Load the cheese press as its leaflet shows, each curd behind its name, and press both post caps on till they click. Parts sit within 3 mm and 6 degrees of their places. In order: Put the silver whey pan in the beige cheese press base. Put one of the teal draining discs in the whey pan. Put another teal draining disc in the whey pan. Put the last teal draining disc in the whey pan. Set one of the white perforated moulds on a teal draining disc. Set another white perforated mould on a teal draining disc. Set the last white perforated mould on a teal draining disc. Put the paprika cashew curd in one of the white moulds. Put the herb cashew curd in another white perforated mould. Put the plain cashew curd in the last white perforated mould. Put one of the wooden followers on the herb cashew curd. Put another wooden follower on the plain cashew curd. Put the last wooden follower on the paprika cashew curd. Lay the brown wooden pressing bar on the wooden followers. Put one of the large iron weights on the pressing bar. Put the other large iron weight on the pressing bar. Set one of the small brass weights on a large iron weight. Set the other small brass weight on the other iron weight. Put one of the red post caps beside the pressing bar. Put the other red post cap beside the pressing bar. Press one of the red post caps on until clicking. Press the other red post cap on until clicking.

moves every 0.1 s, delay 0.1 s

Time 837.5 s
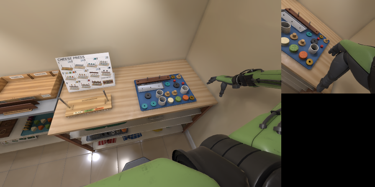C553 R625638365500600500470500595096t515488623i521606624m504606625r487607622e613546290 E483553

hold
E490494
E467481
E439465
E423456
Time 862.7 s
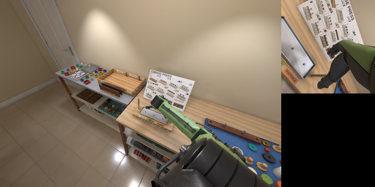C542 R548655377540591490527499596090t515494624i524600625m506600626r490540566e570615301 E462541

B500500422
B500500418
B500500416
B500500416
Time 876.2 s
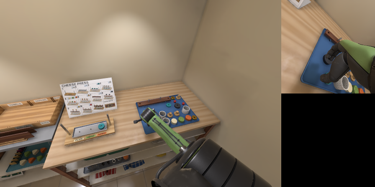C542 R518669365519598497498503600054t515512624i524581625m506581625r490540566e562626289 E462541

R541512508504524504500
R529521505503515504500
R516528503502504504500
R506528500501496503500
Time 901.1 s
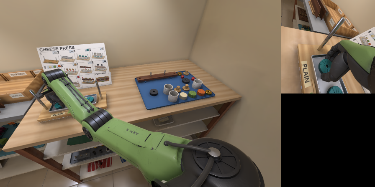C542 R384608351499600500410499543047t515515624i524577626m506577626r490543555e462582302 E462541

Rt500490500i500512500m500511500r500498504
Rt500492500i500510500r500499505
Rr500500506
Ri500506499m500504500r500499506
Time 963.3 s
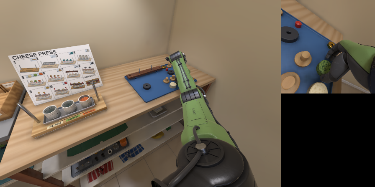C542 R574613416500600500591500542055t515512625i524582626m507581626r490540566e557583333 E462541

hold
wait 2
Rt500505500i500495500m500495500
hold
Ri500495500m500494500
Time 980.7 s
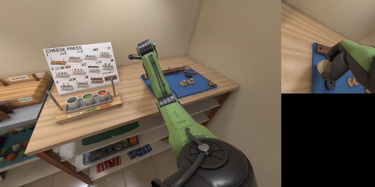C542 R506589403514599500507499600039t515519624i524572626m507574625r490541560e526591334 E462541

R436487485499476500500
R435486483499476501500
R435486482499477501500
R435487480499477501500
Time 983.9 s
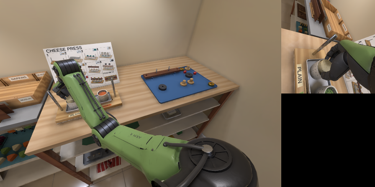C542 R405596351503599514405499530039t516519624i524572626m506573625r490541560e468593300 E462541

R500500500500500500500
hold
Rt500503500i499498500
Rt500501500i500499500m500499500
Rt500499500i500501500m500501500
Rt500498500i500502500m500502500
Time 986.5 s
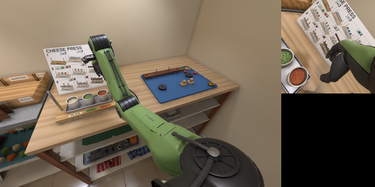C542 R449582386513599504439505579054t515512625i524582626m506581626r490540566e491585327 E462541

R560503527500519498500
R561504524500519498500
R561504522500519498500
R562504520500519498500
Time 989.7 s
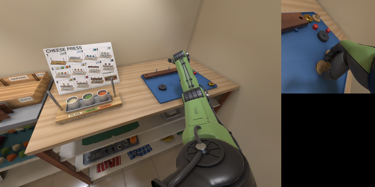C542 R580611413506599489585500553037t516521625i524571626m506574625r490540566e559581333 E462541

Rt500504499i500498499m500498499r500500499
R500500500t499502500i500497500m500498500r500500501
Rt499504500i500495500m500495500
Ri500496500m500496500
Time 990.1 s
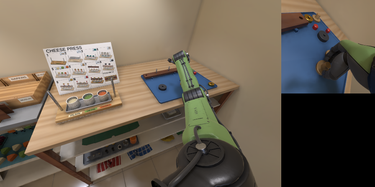C542 R581611413506599489585500553029t515525624i524567625m506570625r490540566e559581333 E462541

Rt500504500i500495500m500496500
Rt500504500i500495500m500496500
Rt500504500i500495500m500496500
Rt500504500i500495500m500496500
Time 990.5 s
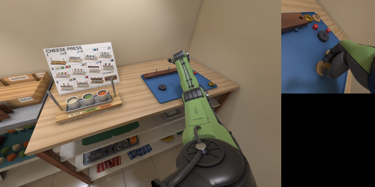C542 R580611413506599489585500553019t515529624i524562626m506565625r490540566e559581333 E462541

Rt500499500i500499500m500496500
Rm500496500
Rt500502499i499497499m501500500
Rt501509498i499495499m500499499r500500499
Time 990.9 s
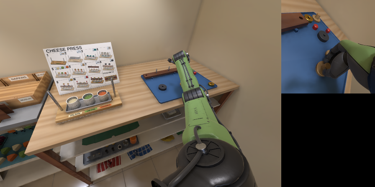C542 R580611413506599489585500553018t515528624i524560626m506562625r490540566e559581333 E462541

Rt501514496i499493498m500497498r500500497
R500498500t502516496i499492498m499494498
R499489500500498500500i499492497r500500497
R495479500500496499500r500500497
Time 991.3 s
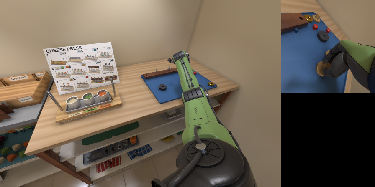C542 R580609414507599489585500553014t515532624i524559626m506562625r490540563e559580333 E462541

R480469498500492499500t502513496i498492497m500494497r500500497
R464466497499487500500r500500497
R449470497498483500500
R440477496498480500500r500501497
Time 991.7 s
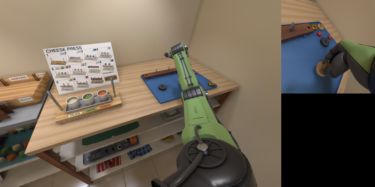C542 R567597413509599490574500567014t515532624i524559625m506562625r490540559e556580335 E462541

R436484495498479500500
R435487494499478501500
R434488493499477501500r500501498
R434489492499476501500
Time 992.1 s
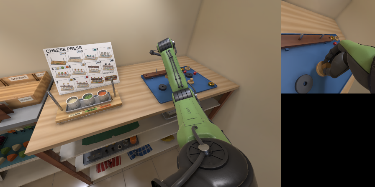C542 R541591410512599492549501587014t515532624i524559625m506562625r490541557e545584336 E462541

R434490491500475500500
R434490491501475500500
R434490489501475500500
R434490487501475500500
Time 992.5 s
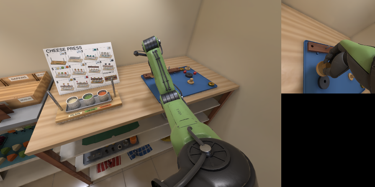C542 R514587406514599497515500599014t515532624i524559625m506562625r490542556e531588336 E462541

R435490485501476501500
R435489484501477501500
R436489481501477501500
R436489479501477501500
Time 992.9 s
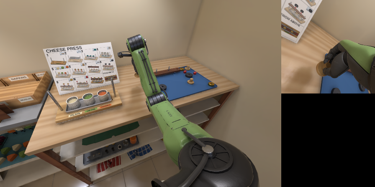C542 R487582399513599504480499598014t515532624i524559625m506562625r490542556e514589334 E462541

R437489477500478501500
R438489475500479501500
R440490472500479501500
R441491469501479501500
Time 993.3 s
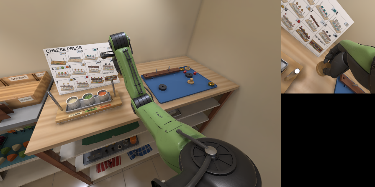C542 R462578389511599508451498587014t515532624i524559625m506562625r490542556e497587329 E462541

R443493464501480501500
R445496460501480502500
R448500457502480502500
R452504455501480502500
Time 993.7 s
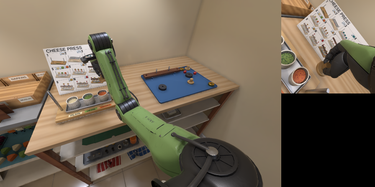C542 R439576374506599513428495569014t515532624i524559625m506562625r490542556e483588320 E462541

R459513457499482499500
R466520463497484497500
R478524476497489497500
R490523489498494498500
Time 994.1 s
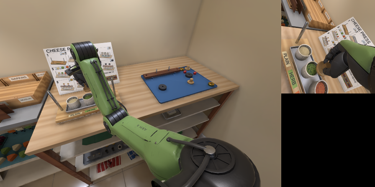C542 R425583359505599512414499551014t515532624i524559625m506562625r490542556e474592310 E462541

R497514497
R499505499
hold
Rt501512496i498492497r500501500
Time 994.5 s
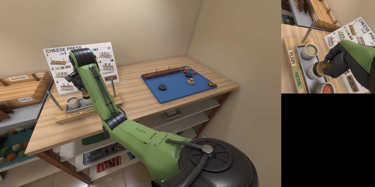C542 R424587358506599511413500549014t515532624i524559625m506562625r490542556e474594308 E462541

hold
R500501500499501501500
R499502500499502501500
R499502500498503502500
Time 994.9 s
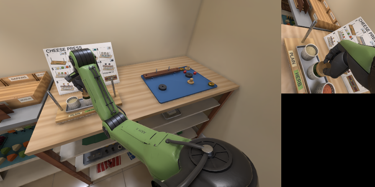C542 R424588358505599510414499550014t514532624i524559625m506562625r490543556e474594308 E462541

R500502500498503502500
R501502500499503502500
R500503500499503502500
R500504500
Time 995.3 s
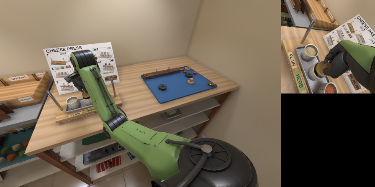C542 R424589358503600508416498554014t514532624i524559625m506562625r490543556e475596308 E462541

R500506500
R500508500
R500509500
R500508500
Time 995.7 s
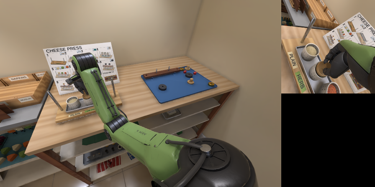C542 R424592358502600508416498555014t514532624i524559625m506562625r490543556e476598307 E462541

R499506500
R499504500
hold
hold
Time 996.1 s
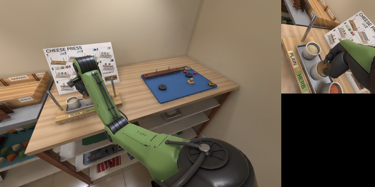C542 R424594358502600508416498555014t514531624i524558625m506562625r490543556e476599306 E462541

hold
Rt501506499i499496499m500497499
Rt500499500i500499500m500499500
Rt500499500i500502500m500502500
Rt500498500i500503500m500503500
Rt500497500i500504500m500504500
Rt500493500i500510500m500507500r500499502
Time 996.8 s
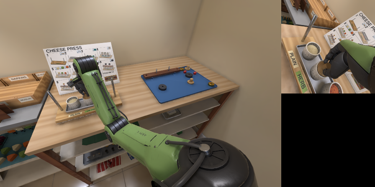C542 R424594358502600508416498555019t514529624i524561625m506565625r490543556e476599306 E462541

Rt501494500i500509500r500499505
Rr500499505
Rr500499506
Ri500501500r500499505
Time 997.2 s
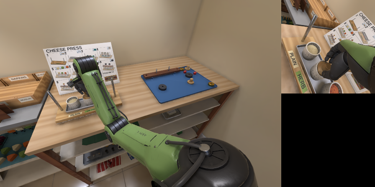C542 R424594358502600508416498555033t515523624i524570625m506571625r490542561e476599306 E462541

R500494500m501500500r500499504
R500485500
R505474504501503501500
R514465513502509503500
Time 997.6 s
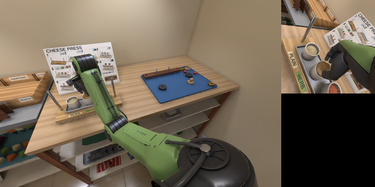C542 R424590358502600508416498555034t515522624i524571625m507571625r490540565e475595308 E462541

R526464524502514504500
R537472533502517504500
R545483539502519502500
R549490541502519501500
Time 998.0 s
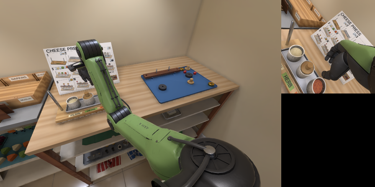C542 R436577369499599511430492571034t515522624i524571625m507571625r490540565e483590319 E462541

R551495540502518499500
R553498537501518499500
R555501534501518498500
R557503531501517497500
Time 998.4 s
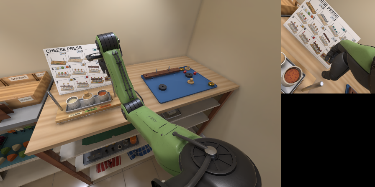C542 R457575385503599512451491587034t515522624i524571625m507571625r490540565e497588328 E462541

R559505529500517497500
R559506527499518497500
R560507524499519497500
R561507522499519497500
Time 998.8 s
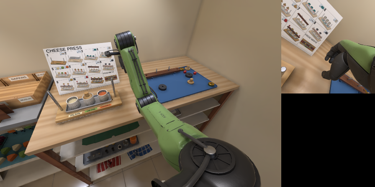C542 R481577397510599510474493596034t515522624i524571625m507571625r490540565e513588334 E462541

R562506521498519498500
R562506520497520498500
R562507518497521499500
R563507516497522500500
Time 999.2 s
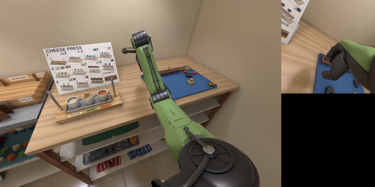C542 R507580406514599503502497600034t515522624i524571625m507571625r490540565e528585337 E462541

R564506514496522500500
R564506512497522501500
R564506511498522501500
R564507510499522502500
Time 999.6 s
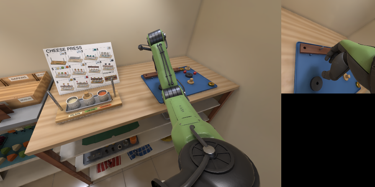C542 R533582411512599494534502594034t515522624i524571625m507571625r490540565e541579338 E462541

R564507510500521502500
R564507509502520502500
R564508508503520501500
R564509507504519501500
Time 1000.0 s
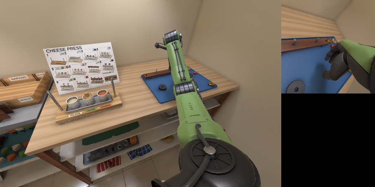C542 R560585416507599491561503579034t515522624i524571625m507571625r490540566e553574337 E462541

R562512506505517501500
R561515506506517501500
R555522505506515501500
R546530504505513502500
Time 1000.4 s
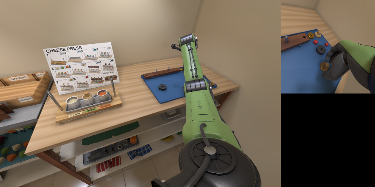C542 R586591418502600496579500561034t515522624i524571625m507571625r490540566e561569335 E462541

R531532503503510502500
R514528502502507501500
R503519501
R498509500
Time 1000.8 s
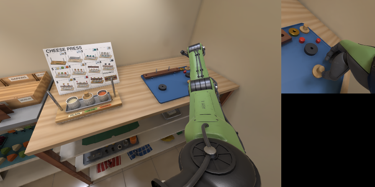C542 R597603419499600500586501550034t515522624i524571625m507571625r490540566e562570335 E462541

hold
R499500500500500500500
hold
hold
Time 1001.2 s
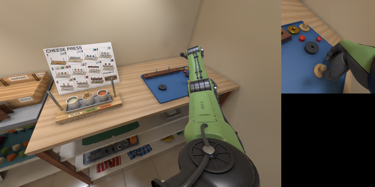C542 R597605420500600500587500550034t515522624i524571625m507571625r490540566e562570335 E462541

R499506500500501500500
R499512499500502499500
R499516499500502499500
R500514500500502500500
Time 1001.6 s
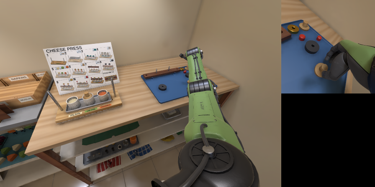C542 R597608419501600500587500548034t515522624i524571625m507571625r490540566e562572335 E462541

R500508500
hold
hold
Rt500504500i500496500m500497500
R500500500i500495500m500496500
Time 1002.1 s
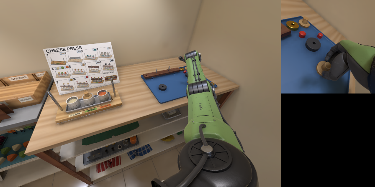C542 R597611420500600500588500547033t515522624i524571625m507571625r490540566e562572335 E462541

Rt500504500i500495500m500496500
Rt500504500i500495500m500496500
Ri500495500m500496500
Rt500503500i500495500m500496500
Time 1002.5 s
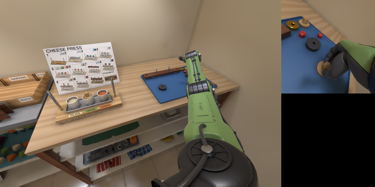C542 R597611420500600500588500547022t515528624i524564625m507565625r490540566e562572335 E462541

Rt500503500i500495500m500496500
Rt500504500i500494500m500496500
Rt500501500i500499500m499500500
Rt500506499i499497499m499498499
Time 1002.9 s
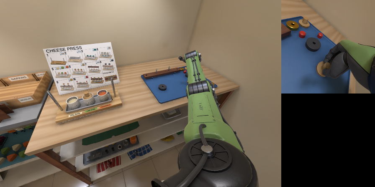C542 R597611420500600500588500547017t515529625i524560626m507562625r490540566e562572335 E462541

Rt501511497i498495498m500496498r500500497
Rt501514495i498493497m500494497
R500498500t502513496r500500497
R499490500500499500500t501514496i499491497m500493498r500500497
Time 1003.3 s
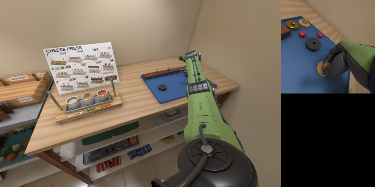C542 R597611420500600500588500547015t515531624i524560625m506562625r490540563e562572335 E462541

R496479500500498500500
R483469499499495499500r500500497
R467464498498493499500r500501497
R452468498497490500500
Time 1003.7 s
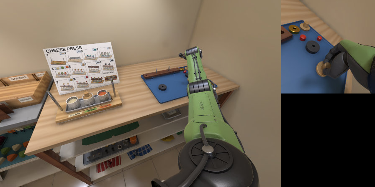C542 R592602419501600499586500552014t515531624i524559625m507561625r490541559e561572335 E462541

R443475497497488501500
R437482497497486501500t502514496r500501498
R436486495497485501500
R436489494497484501500
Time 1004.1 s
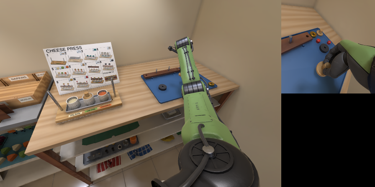C542 R568592418501600496575502566014t515531624i524559625m507561625r490542557e553575337 E462541

R436491493498484501500
R435492492499483501500
R435493491499481501500
R436493490499480501500
